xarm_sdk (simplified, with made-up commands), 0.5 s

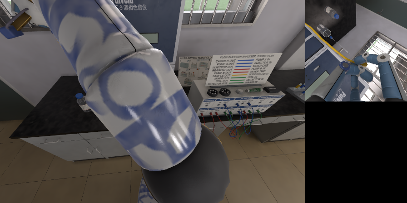R 424 415 668, 66 56 -51, 39 32 86, 13, tips 0 28 103, 8 0 127, -8 0 127. Base. Head -5 47. Camera 19 144 748, 68 -6 -73, -9 -100 0
arm.set_servo_cartesian([423.9, 414.6, 668.0, 120.3, 0.0, 130.0])
arm.set_gripper_position(80)
arm.move_thumb(0.0, 28.2, 102.6)
arm.move_index(7.9, -0.1, 127.2)
arm.move_middle(-8.0, -0.5, 126.9)
base.move(0.0, 0.0, 0.0)
head.move(-5.0, 47.1)

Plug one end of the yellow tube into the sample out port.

arm.set_servo_cartesian([384.2, 446.7, 689.9, 118.1, 0.1, 134.6])
arm.set_gripper_position(74)
arm.move_index(-7.9, -0.4, 115.4)
arm.move_middle(7.8, -0.4, 115.5)
